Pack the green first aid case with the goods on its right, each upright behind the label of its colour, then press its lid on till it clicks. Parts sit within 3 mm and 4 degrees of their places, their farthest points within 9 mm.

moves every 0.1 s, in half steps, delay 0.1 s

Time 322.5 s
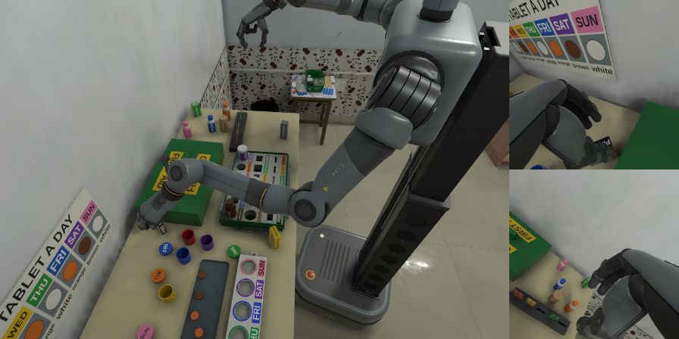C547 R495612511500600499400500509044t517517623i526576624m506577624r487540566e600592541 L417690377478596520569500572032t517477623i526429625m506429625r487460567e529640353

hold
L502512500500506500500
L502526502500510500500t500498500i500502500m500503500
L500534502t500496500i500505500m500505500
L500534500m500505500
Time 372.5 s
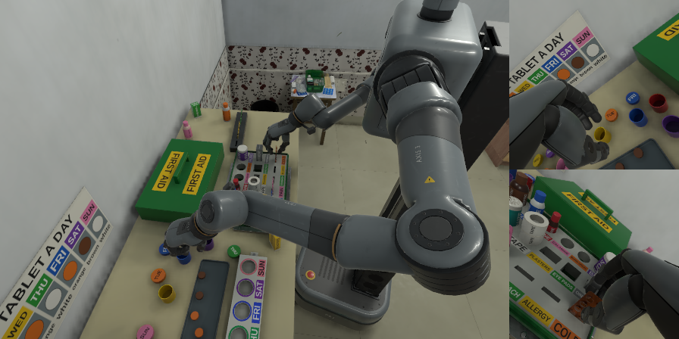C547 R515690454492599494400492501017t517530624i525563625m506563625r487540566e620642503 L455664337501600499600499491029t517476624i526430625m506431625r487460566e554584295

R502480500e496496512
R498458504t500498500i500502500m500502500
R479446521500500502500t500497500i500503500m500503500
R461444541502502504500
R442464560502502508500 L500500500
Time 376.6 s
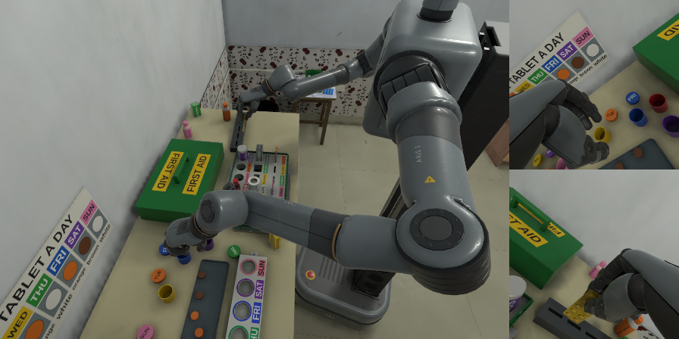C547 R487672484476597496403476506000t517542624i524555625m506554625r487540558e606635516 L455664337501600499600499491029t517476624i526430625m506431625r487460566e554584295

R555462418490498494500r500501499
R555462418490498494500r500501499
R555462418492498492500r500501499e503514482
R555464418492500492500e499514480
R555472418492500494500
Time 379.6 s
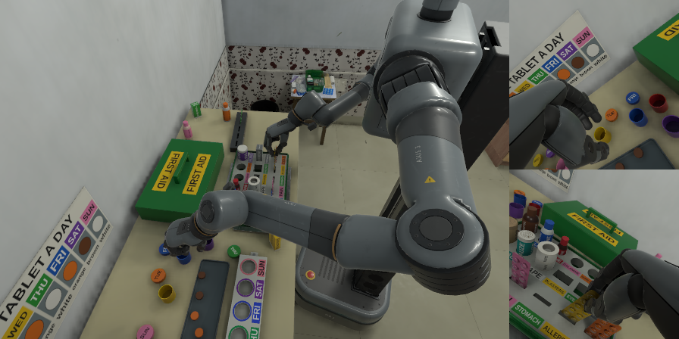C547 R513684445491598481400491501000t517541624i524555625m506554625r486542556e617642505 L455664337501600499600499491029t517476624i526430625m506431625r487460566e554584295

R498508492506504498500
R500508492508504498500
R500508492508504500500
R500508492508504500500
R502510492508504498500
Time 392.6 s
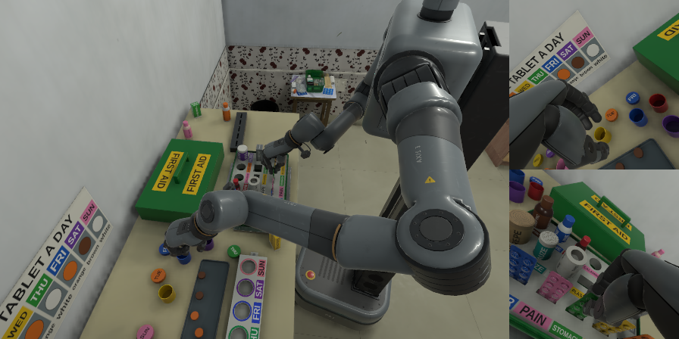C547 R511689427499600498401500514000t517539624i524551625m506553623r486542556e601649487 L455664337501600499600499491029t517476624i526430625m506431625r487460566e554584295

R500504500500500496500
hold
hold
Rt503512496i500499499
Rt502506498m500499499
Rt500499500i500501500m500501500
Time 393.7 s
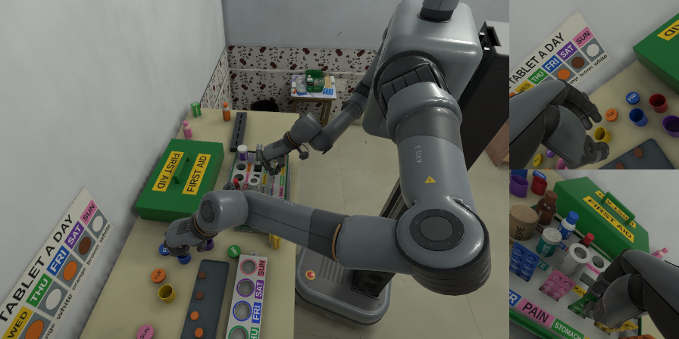C547 R511690427502600499401503514002t517536624i524552625m506555623r486542556e600649487 L455664337501600499600499491029t517476624i526430625m506431625r487460566e554584295

Rt500491499i502516499r500499505
Rt499495500i501510499m500505501r500500506
Rt499500500i500504500r500499506
Ri500499500r500499505
hold
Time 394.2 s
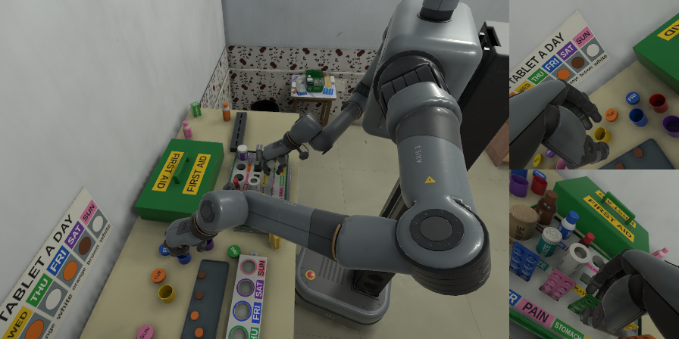C547 R511690427502600499401503514019t517528624i525565625m506563624r487542563e600649487 L455664337501600499600499491029t517476624i526430625m506431625r487460566e554584295

Rt500501500
Ri500499500r500500501
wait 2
R500480500
R500458500
R500436500
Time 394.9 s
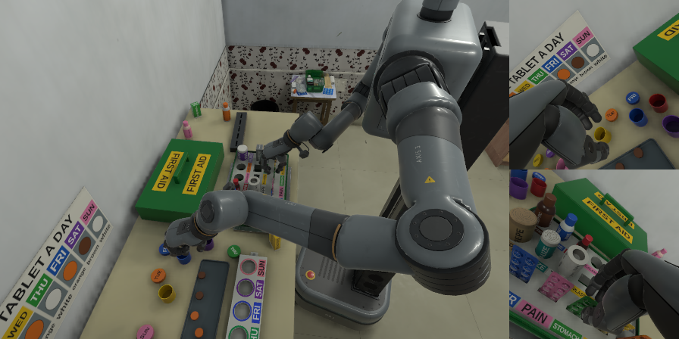C547 R511687427502600498401502514016t517530624i525563625m506563624r487541567e600649486 L455664337501600499600499491029t517476624i526430625m506431625r487460566e554584295

R502424500
R500432500
R500452500
R500476500
hold
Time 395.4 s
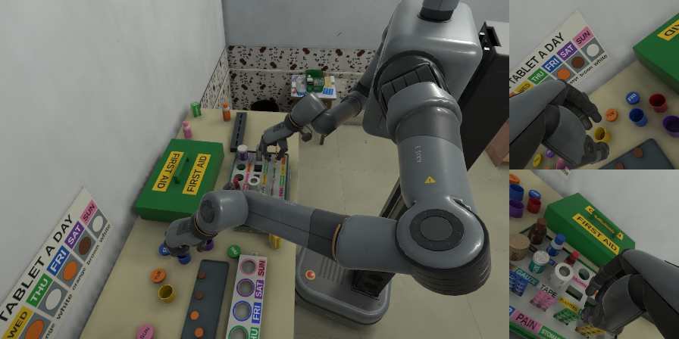C547 R511671427502600498401502514016t517530624i525563625m506563624r487541567e597649485 L455664337501600499600499491029t517476624i526430625m506431625r487460566e554584295

hold
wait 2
B500500501
B500500507
B499500517
B499500531
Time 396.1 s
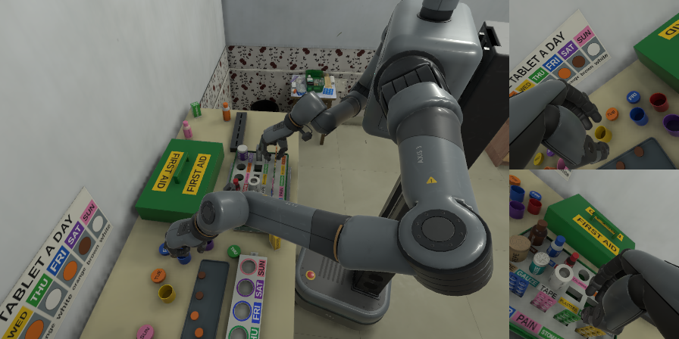C547 R511671427502600499401503513016t517530624i525563625m506563624r487541567e597649485 L456664336501600499600499491029t517476624i526430625m506431625r487460566e554584295

R502498498 L502500496 B499500543
B498500554
L502500496 B498500561
B498500568
R500500498 B497500572
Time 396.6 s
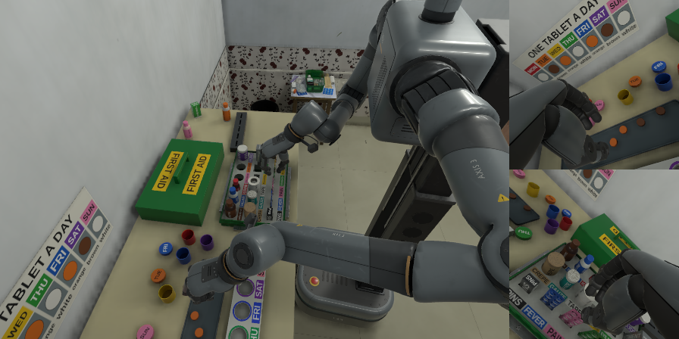C547 R511671408503600499400503494016t517530624i525563625m506563624r487541567e585649482 L474664308501600499599499511029t517476624i526430625m506431625r487460566e575584288

B497500576
L502500500 B497500578
B497500577
B497500573
B497500569
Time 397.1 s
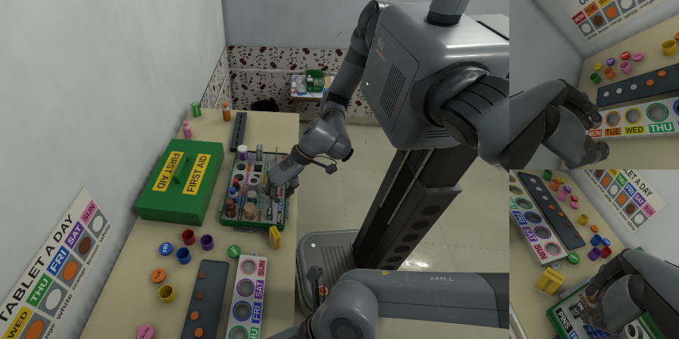C547 R516671384503600500405503469016t517530624i525563625m506563624r487541567e567649473 L506664278501600500593499536029t517476624i526430625m506431625r487460566e612584284

L500498502 B497500561
R500500502 B498500551
L498498502 B498500541
L496500502 B499500530
R498500502 L496500502 B499500517
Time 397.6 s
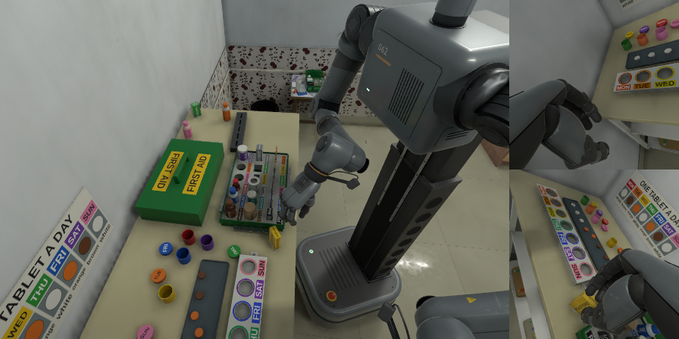C547 R526671364503600500415502448016t517530624i525563625m506563624r487541567e556649463 L540664259501600500583499556029t517476624i526430625m506431625r487460566e641584289

R498500504 L496500502
Re492498504 B500500500
B500500501
B500500504
B499500507
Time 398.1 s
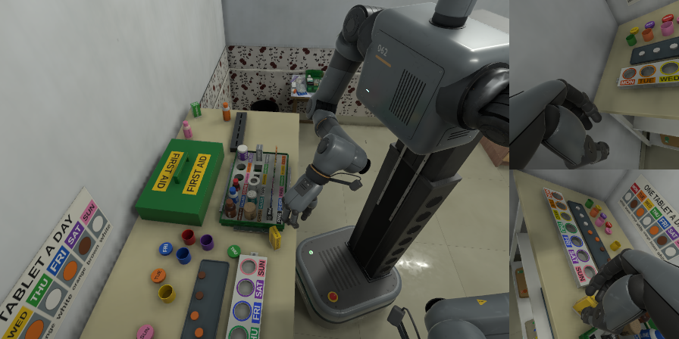C547 R526671363503600500416502446016t517530624i525563625m506563624r487541567e553649462 L542664258501600500582499558029t517476624i526430625m506431625r487460566e645584290

B499500509
B500500510
B500500511
B500500512
B499500514
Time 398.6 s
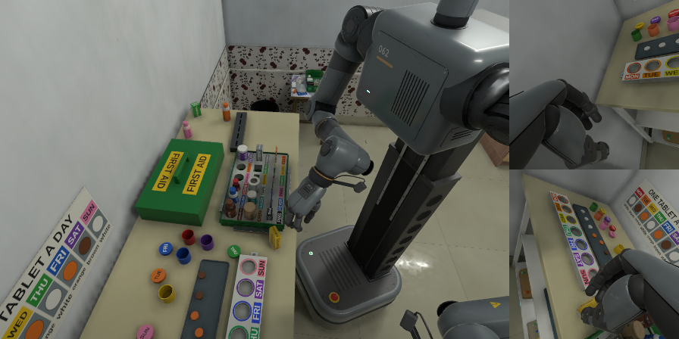C547 R528671360503600501418503443016t517530624i525563625m506563624r487541567e552648461 L548664256501600500580499561029t517476624i526430625m506431625r487460566e648584291

B499500515
B499500515
B500500516
B500500516
B500500517
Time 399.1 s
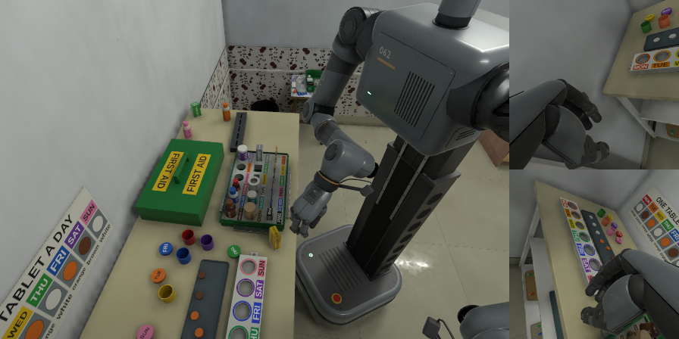C547 R532671355503600501421502439016t517530624i525563625m506563624r487541567e550648457 L558664253501600500576499565029t517476624i526430625m506431625r487460566e655584293

B499500517
B499500518
B499500517
B499500517
B499500517
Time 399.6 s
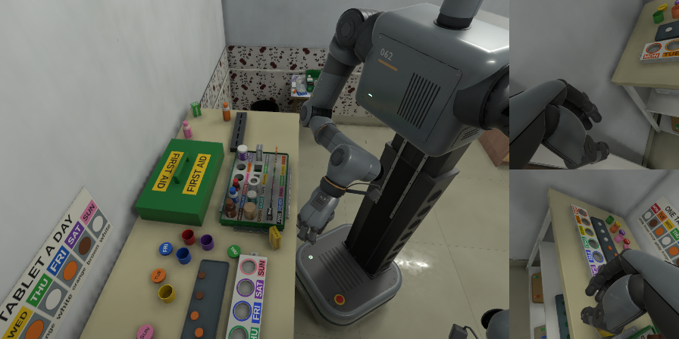C547 R536671351503600501425503434016t517530624i525563625m506563624r487541567e547648454 L569664250501600500571499570029t517476624i526430625m506431625r487460566e663584297

B500500516
B500500516
B499500514
B499500514
B500500513
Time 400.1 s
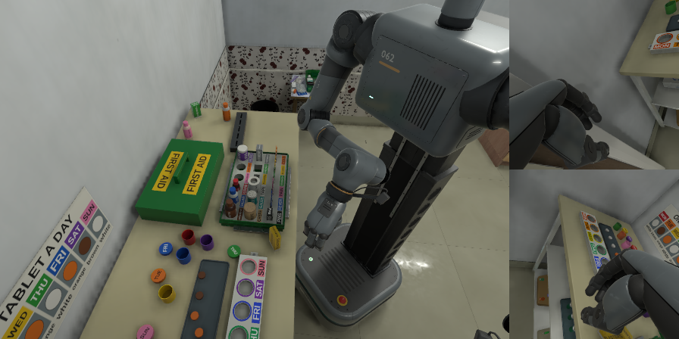C547 R540671346503600501429503429016t517530624i525563625m506563624r487541567e545648450 L578664248501600500567499574029t517476624i526430625m506431625r487460566e671584301

B500500511
B499500509
B499500508
B500500507
B500500506
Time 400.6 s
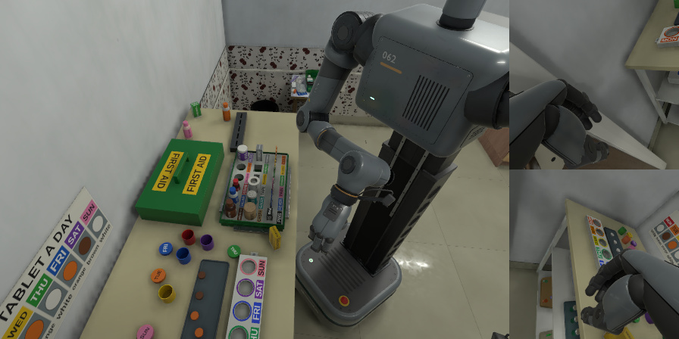C547 R543671344503600501432503426016t517530624i525563625m506563624r487541567e544649447 L585664247501600500564499577029t517476624i526430625m506431625r487460566e675584303

B500500504
hold
hold
B500500501
B500500503
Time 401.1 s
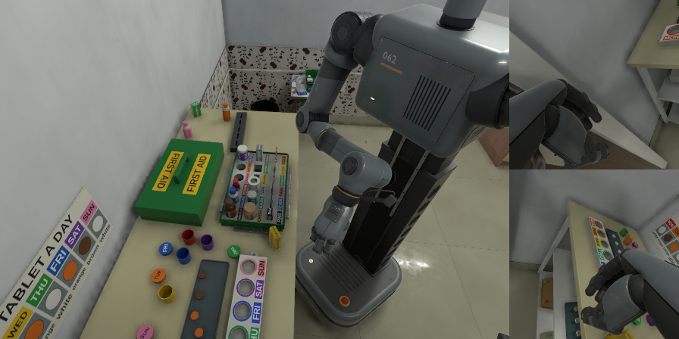C547 R544671343503600501433503426016t517530624i525563625m506563624r487541567e543648446 L587664246501600500563499577029t517476624i526430625m506431625r487460566e677584304

B500500505
B500500506
B500500507
B499500508
B499500508
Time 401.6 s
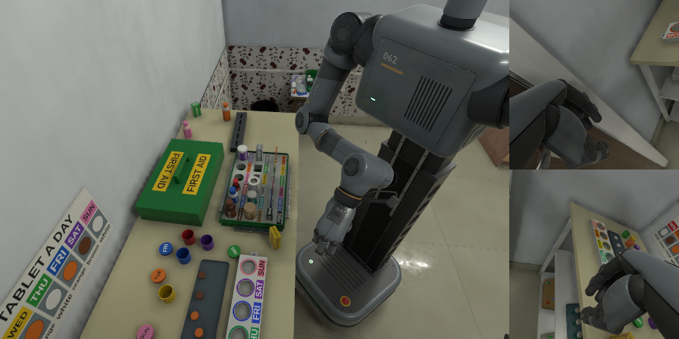C547 R545671342502600501435503424016t517530624i525563625m506563624r487541567e542649445 L590664246501600500562499579029t517476624i526430625m506431625r487460566e679584305

B500500508
B500500508
B500500507
B500500506
B500500504
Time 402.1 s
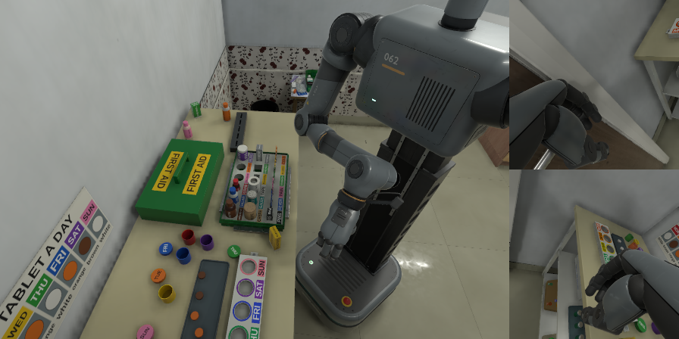C547 R547671340502600501437503423016t517530624i525563625m506563624r487541567e542649443 L595664246501600500559499580029t517476624i526430625m506431625r487460566e682584308

B500500503
hold
hold
hold
Lr500500501
hold
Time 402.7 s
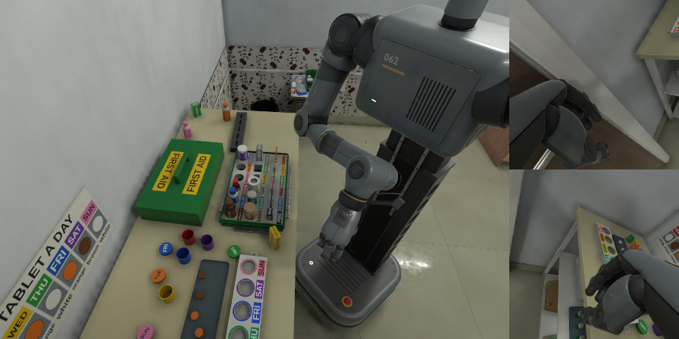C547 R548671340502600501437503422016t517530624i525563625m506563624r487541567e541648443 L596664246501600500559499581029t517476624i526430625m506431625r487460567e683584308

Lr500499501
L500500500
hold
hold
hold
hold
Lr500500499
hold
Lr500501499
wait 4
L486500511
L469500523
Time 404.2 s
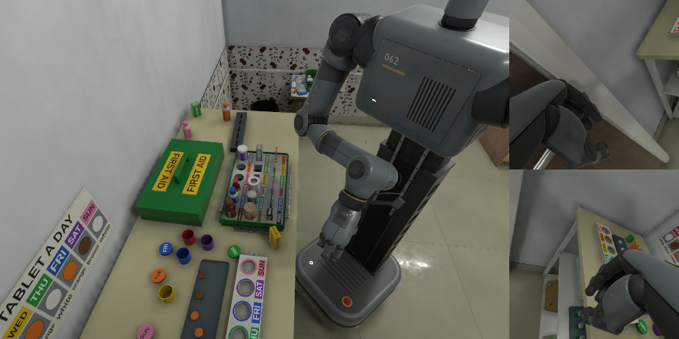C547 R548671340502600501437503422016t517530624i525563625m506563624r487541567e541648443 L596664246501600500559499581029t517476624i526430625m506431625r487460566e683584308

L455498532
L445498540
L440498544
L442500542
L455500534
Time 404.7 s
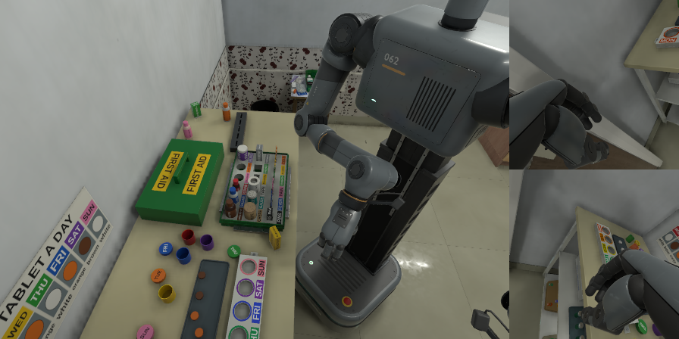C547 R548671340502600501437502422016t517530624i525563625m506563624r487541567e541649443 L582664256501600500559499581029t517476624i526430625m506431625r487460566e679589305

L467500525
L482498513
hold
hold
hold
B497500501
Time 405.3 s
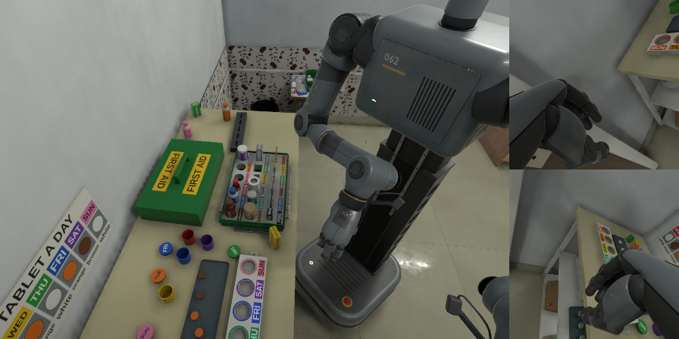C547 R548671340502600501437503422016t517530624i525563625m506563624r487541567e541648443 L576664260501600500559499581029t517476624i526430625m506431625r487460566e675594303

B488500503
B475500506
B462500510
B452499513
B444499515
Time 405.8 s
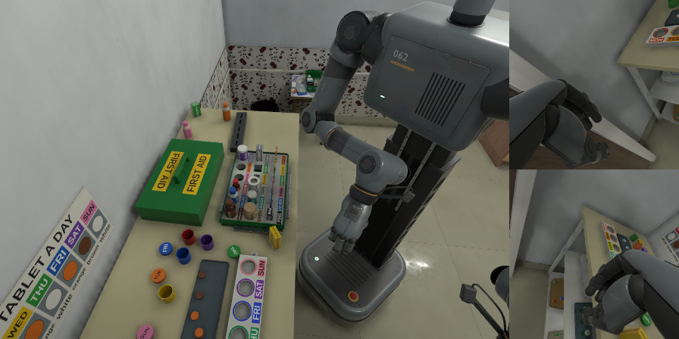C547 R555672344503600502438503421016t517530624i525563625m506563624r487541567e549648448 L585664265502600501558498582029t517476624i526430625m506431625r487460566e684594310

B440499514
B438499513
B439499513
L500500502 B445499512
B451499510
